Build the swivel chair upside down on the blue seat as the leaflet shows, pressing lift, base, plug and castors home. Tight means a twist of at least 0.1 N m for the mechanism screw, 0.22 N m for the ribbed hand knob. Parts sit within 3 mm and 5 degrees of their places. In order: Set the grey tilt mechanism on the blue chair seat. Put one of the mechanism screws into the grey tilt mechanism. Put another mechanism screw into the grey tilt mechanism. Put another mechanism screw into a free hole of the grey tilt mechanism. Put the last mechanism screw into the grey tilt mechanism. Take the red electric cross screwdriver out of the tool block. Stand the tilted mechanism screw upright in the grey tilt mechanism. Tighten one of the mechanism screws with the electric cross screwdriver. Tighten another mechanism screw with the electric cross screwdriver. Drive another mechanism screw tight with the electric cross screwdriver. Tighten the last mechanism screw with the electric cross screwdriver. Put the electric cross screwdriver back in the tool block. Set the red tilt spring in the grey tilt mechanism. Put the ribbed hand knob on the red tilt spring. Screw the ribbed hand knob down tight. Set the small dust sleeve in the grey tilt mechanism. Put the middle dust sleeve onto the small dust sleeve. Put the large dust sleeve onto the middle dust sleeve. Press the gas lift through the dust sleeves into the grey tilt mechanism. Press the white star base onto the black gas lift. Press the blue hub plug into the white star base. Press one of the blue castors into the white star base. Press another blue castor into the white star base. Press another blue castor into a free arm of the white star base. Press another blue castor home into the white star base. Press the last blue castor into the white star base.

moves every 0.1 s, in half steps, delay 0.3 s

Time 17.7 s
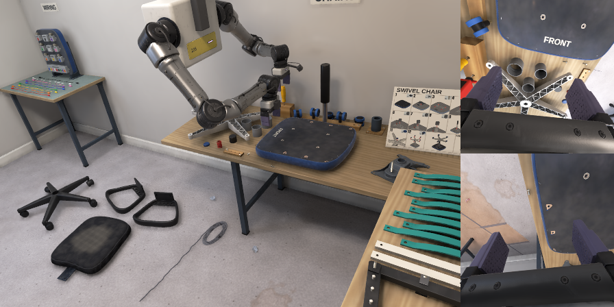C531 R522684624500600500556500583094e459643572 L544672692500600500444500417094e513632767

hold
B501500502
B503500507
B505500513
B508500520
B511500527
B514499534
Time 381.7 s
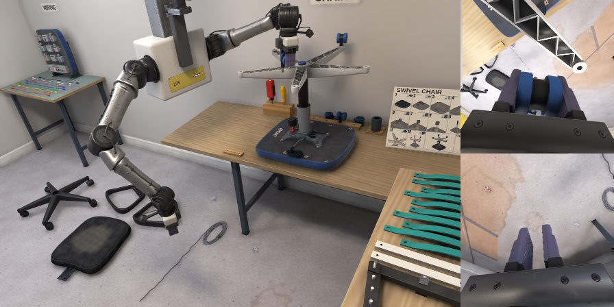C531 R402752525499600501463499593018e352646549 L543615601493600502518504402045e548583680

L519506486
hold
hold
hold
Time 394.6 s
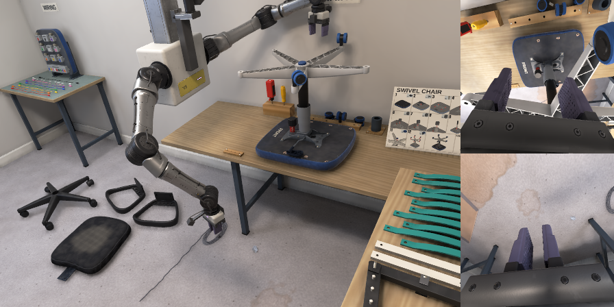C531 R447762529499600500438499578018e393656537 L597619713499600499559500419069e535598761

R500540500e500540500 L500540500e500540500
R500540500e500542500 L500542500e500540500
R500542500e500542500 L500542500e500542500
R500540500e500540500 L500540500e500542500
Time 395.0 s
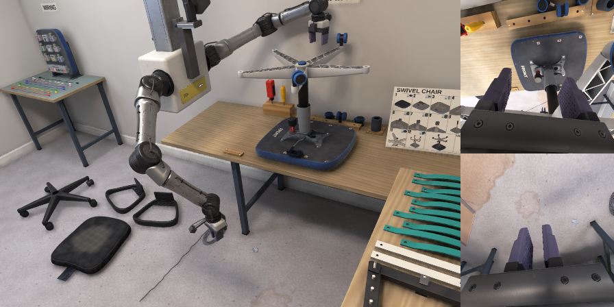C531 R447773529499600500438499578018e393666537 L597630714499600499559500419069e535608761

R501538498e500538500 L500538500e500538500
R500536500e498538499 L500536500e500536500
R500540500e500540500 L500538500e500540500
R500538500e500538500 L500538500e500540500
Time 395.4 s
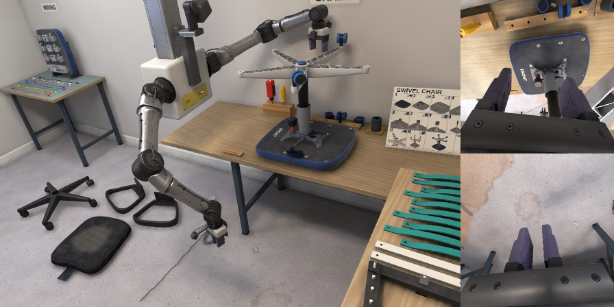C531 R447781529499600500438499578018e393675537 L597638714499600499559500419069e535617761

R500536500e498538499 L500538500e500538500
R500538500e498538499 L500538500e500538500
R500540500e500540500 L500540500e500540500
R500540500e500540500 L500540500e500540500
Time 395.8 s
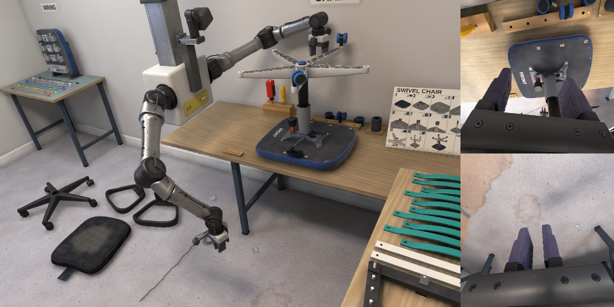C531 R447791529499600500438499578018e393683537 L597647714499600499559500419069e535625761

R500540500e500540500 L500540500e500540500
R500540500e500540500 L500540500e500540500
R500540500e500540500 L500540500e500540500
R500540500e500540500 L500540500e500540500
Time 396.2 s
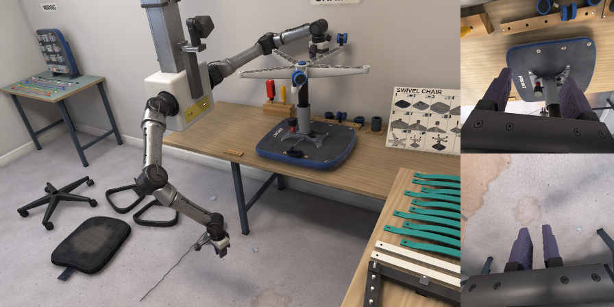C531 R447800529499600500438499578018e393692537 L597656714499600499559500419069e535634761

R500538500e500538500 L500538500e500540500
R500532500e498534499 L500532500e501536498
R500524500e495528496 L500524500e500530496
R500514500e495516496 L500512500e499518497
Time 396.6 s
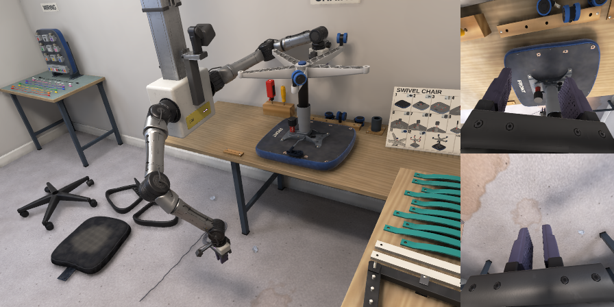C531 R447807529499600500438499578018e393701537 L597664713499600499559500419069e536643761

L500504500
hold
hold
hold
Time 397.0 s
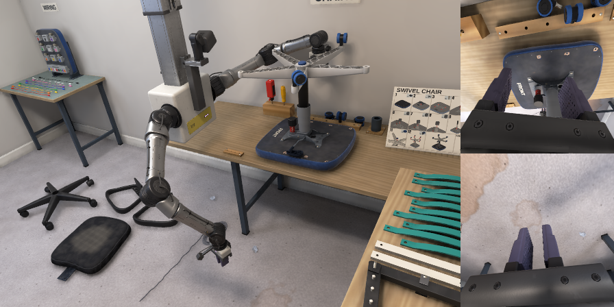C531 R447810529499600500438499578018e392705536 L597667714499600499559500419069e535647760

hold
L506532502500498500500
L513564505501494498500
L521592506503492497500
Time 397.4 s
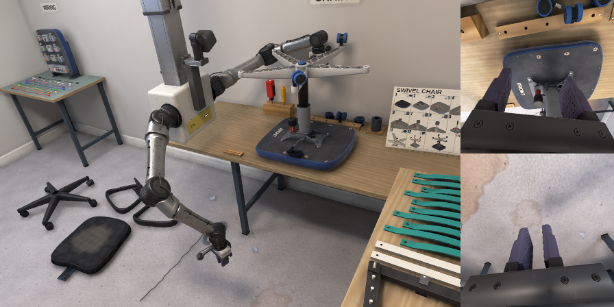C531 R447811529499600500438499578018e392705537 L597667714499600499559500419069e535647760

L528606500504490495500
L535614493507486492500e511532489
L542610482510484491500
R501500498 L551602469514482491500
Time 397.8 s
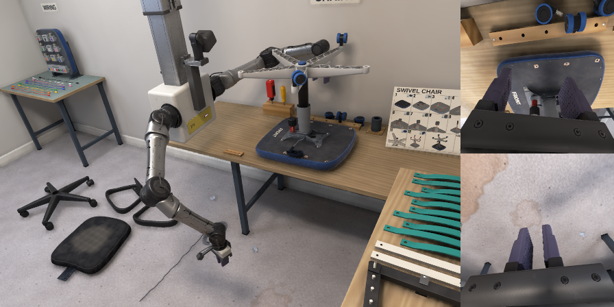C531 R447811529499600500438499578018e392705537 L602686714501600502563500423069e537655762

L558596458518480488500
L558586446520480487500
L556580441520480487500
L544566449519482486500
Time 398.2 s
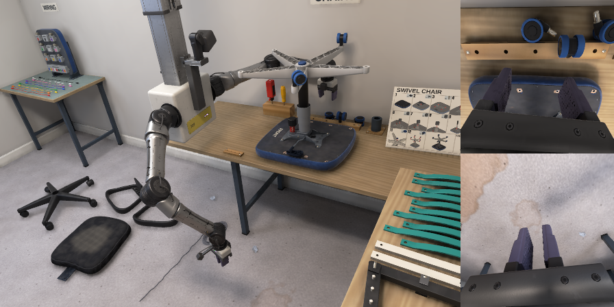C531 R447811529499600500438499578018e392705537 L612709708507599513573503432069e542661750

L529548464513486488500
L516524483507492492500
hold
hold
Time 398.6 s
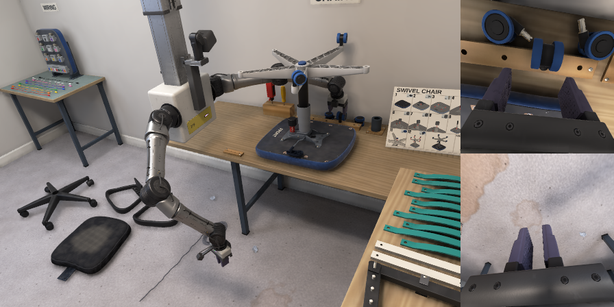C531 R447810528499600500438499578018e392705537 L622724698513595527582504443069e546669728

hold
hold
hold
L508508512496500499490
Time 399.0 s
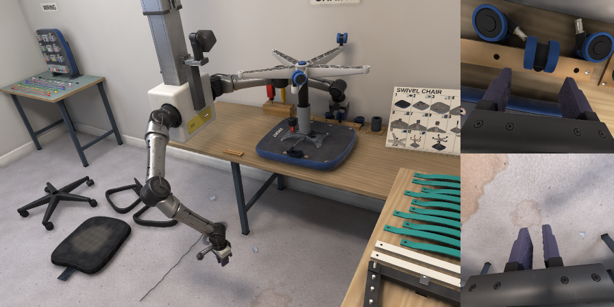C531 R447811529499600500438499578018e392705537 L623724698515595528583504444069e546670726

L517516526494500500500
L521526534494500500500e499510502
L520532532494500500500
L514536523
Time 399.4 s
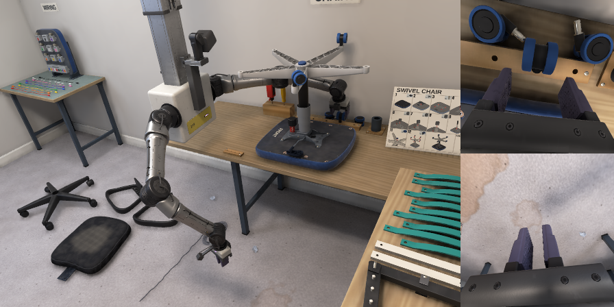C531 R447811529499600500438499578018e392705537 L624726700515595526583502444069e546671727

L507538514498500499500
L504532506
L504522506
L503512503
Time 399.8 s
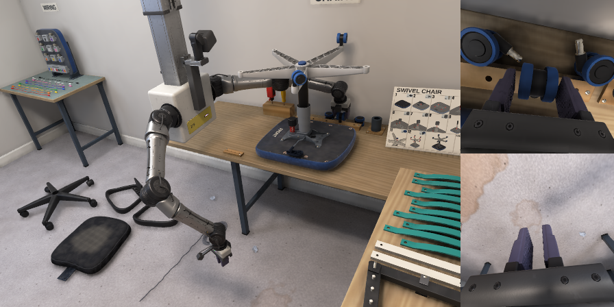C531 R447811529499600500438499578018e392705537 L628734705515596523583500444059e546675725

hold
hold
L500498500500500500460
L500500500500500500460
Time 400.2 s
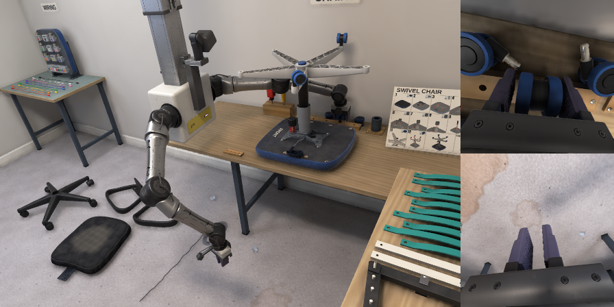C531 R447811529499600500438499578018e392705537 L628737706515596523583500444059e546677724

L500500500500500500460
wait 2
L500500500500500500460
L500500500500500500490
L500500500500500500490
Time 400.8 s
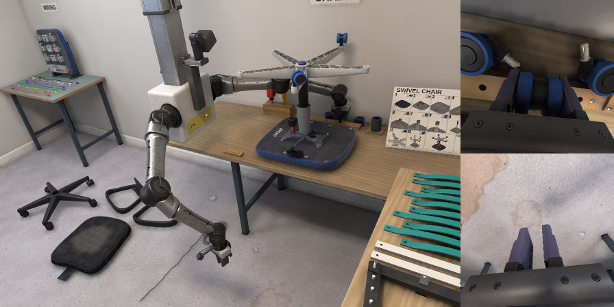C531 R447811529499600500438499578018e392705537 L628737706515596523583500444046e546677724

L500500500500500500490
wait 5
L500486500
L498470499
L492450503497502501500
L483436510496508505500
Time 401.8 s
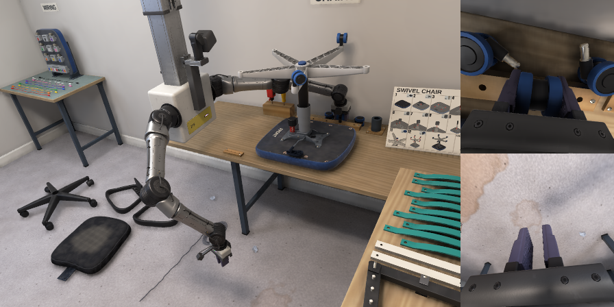C531 R447811529499600500438499578018e392705537 L628736706515596523583500444045e546677725

L464422525493512508500
L449416536490514509500e483444601
L443412540490516509500
L442412533492516510500
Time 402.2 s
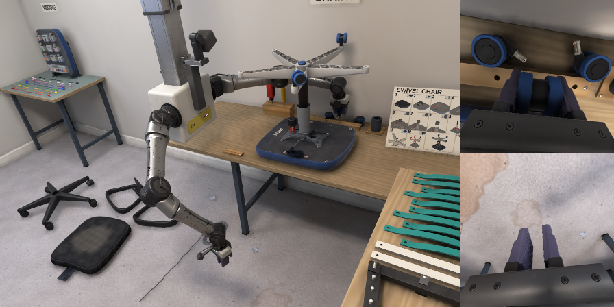C531 R447810528499600500438499578018e392705537 L624722708514597519580500440045e545669737

L441412519491516512500
L441410509488518513500
L447406498489518511500
L454400492489516511500
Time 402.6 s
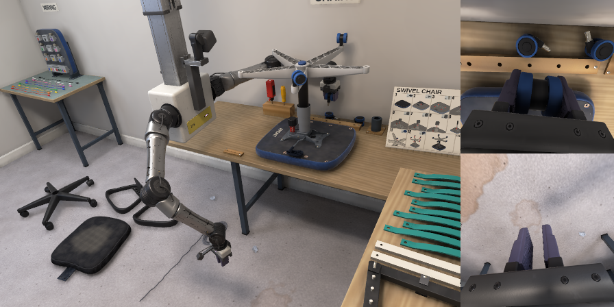C531 R447811529499600500438499578018e392705537 L610701715509599510571501429045e540659756

L462396491492514510500e489460506
L469398496493512508500
L477416497495508507500
L483440500496504505500
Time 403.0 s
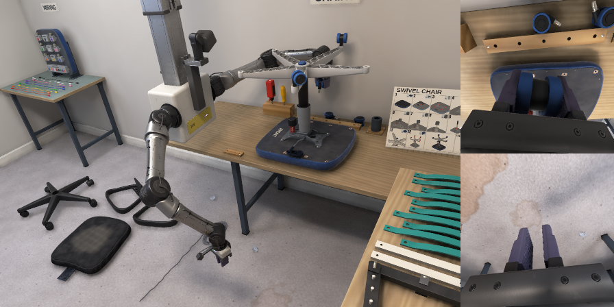C531 R447811529499600500438499578018e392705537 L601682715503600503563500422045e536652762

L490468498
L498490499500502500500
L500500500
hold
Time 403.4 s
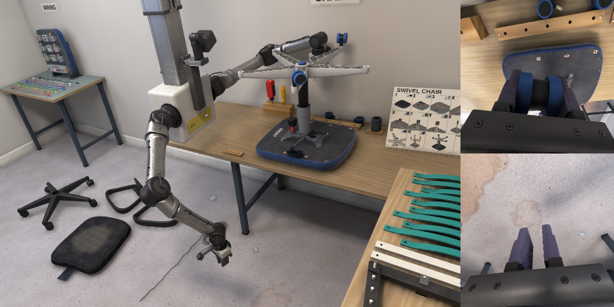C531 R447811529499600500438499578018e392705537 L597668714500600499559500419045e535648762

hold
R500494500 L500494500
R500486500e500486500 L500486500e500482500
R500476500e502476501 L501476498e500470500
R502468501e502466501 L503466499e500464500
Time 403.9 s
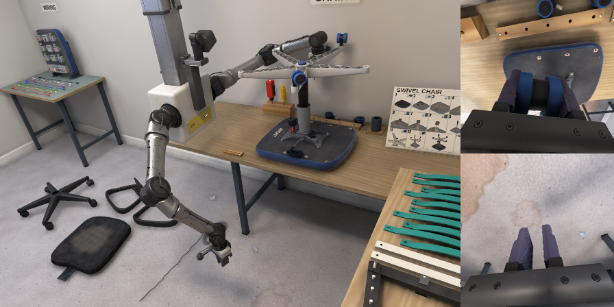C531 R447810529499600500438499578018e392705537 L597668714500600500559500419045e535648761

R502460501e500462500 L502460501e501462498
R500452500e496456499 L500450500e501456498
R498450499e496454499 L500450500e501454498
R500454500e498454499 L500454500e501456498
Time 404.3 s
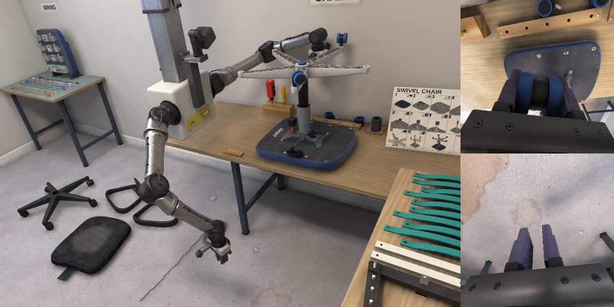C531 R447804529499600500438499578018e392698536 L597662714500600500559500419045e535640761

R502458501e500458500 L500458500e500458500
R502460501e500460500 L500458500e500458500
R500460500e500460500 L500458500e500458500
R500458500e500458500 L500458500e500460500
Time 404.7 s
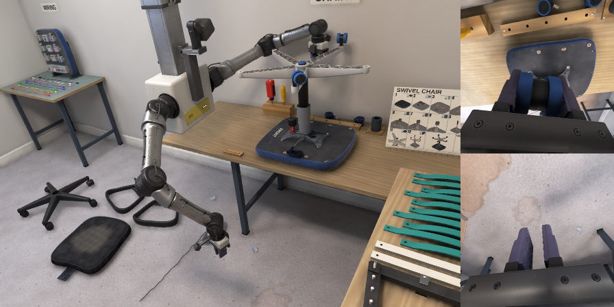C531 R447794529499600500438499578018e391688536 L597651714500600500559500419045e535630761

R500460500e500458500 L500460500e500460500
R500462500e502462501 L500462500e500460500
R500462500e500460500 L499460502e500460500
R500462500e500460500 L500460500e500460500
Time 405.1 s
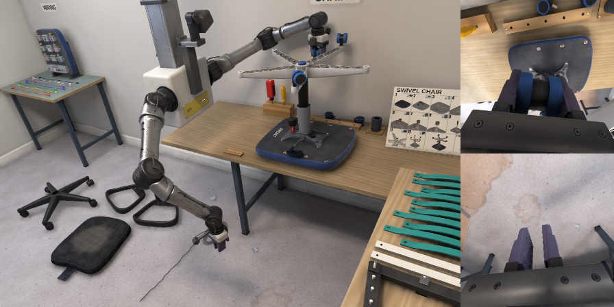C531 R447783529499600500438499578018e391678536 L597641714500600500559500419045e535621761

R500460500e500460500 L500460500e501460498
R500460500e500462500 L500462500e500462500
R500460500e500462500 L500460500e500462500
R500460500e500462500 L500460500e501460498
